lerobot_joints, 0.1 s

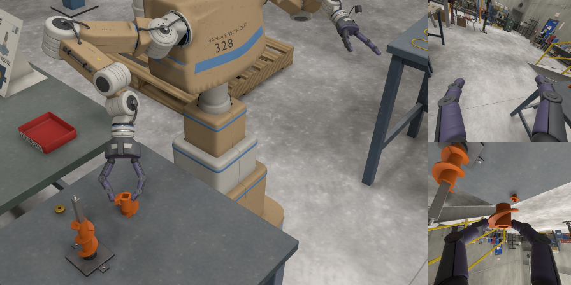R joints 54 119 -65 126 -48 -31 55, 277 -671 241, 49 -53 -69, 74 68 0, 36, tips 0 -27 146, 0 26 146. L joints -5 50 27 142 -56 -21 -164, 421 295 298, 86 -42 -29, -31 -88 36, 126, tips 0 75 146, 0 -74 147. Torso joints 505. Base. Camera 1056 -1205 1162, -51 58 -63, 75 66 -1
{"right_j1.pos": 54.1, "right_j2.pos": 119.0, "right_j3.pos": -65.4, "right_j4.pos": 126.4, "right_j5.pos": -47.5, "right_j6.pos": -31.3, "right_j7.pos": 54.5, "right_grip.pos": 29, "right_thumb_x.pos": 0.0, "right_thumb_y.pos": -26.9, "right_thumb_z.pos": 145.7, "right_index_x.pos": 0.0, "right_index_y.pos": 26.0, "right_index_z.pos": 145.9, "left_j1.pos": -4.9, "left_j2.pos": 49.8, "left_j3.pos": 26.8, "left_j4.pos": 142.4, "left_j5.pos": -56.3, "left_j6.pos": -20.7, "left_j7.pos": -163.8, "left_grip.pos": 100, "left_thumb_x.pos": 0.0, "left_thumb_y.pos": 74.6, "left_thumb_z.pos": 146.0, "left_index_x.pos": 0.0, "left_index_y.pos": -74.1, "left_index_z.pos": 146.5, "t1.pos": 505.4, "forward.pos": 0.0, "left.pos": 0.0, "turn_left.pos": 0.0}

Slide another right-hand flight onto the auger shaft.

{"right_j1.pos": 46.8, "right_j2.pos": 118.5, "right_j3.pos": -48.8, "right_j4.pos": 125.4, "right_j5.pos": -69.0, "right_j6.pos": -29.8, "right_j7.pos": 76.7, "right_grip.pos": 17, "right_thumb_x.pos": 0.0, "right_thumb_y.pos": -1.4, "right_thumb_z.pos": 135.9, "right_index_x.pos": 0.0, "right_index_y.pos": -9.8, "right_index_z.pos": 129.7, "left_j1.pos": -4.9, "left_j2.pos": 49.8, "left_j3.pos": 26.9, "left_j4.pos": 142.5, "left_j5.pos": -56.4, "left_j6.pos": -20.6, "left_j7.pos": -163.7, "left_grip.pos": 100, "left_thumb_x.pos": 0.0, "left_thumb_y.pos": 74.6, "left_thumb_z.pos": 146.0, "left_index_x.pos": 0.0, "left_index_y.pos": -74.1, "left_index_z.pos": 146.5, "t1.pos": 505.3, "forward.pos": -0.1, "left.pos": -0.1, "turn_left.pos": 0.0}
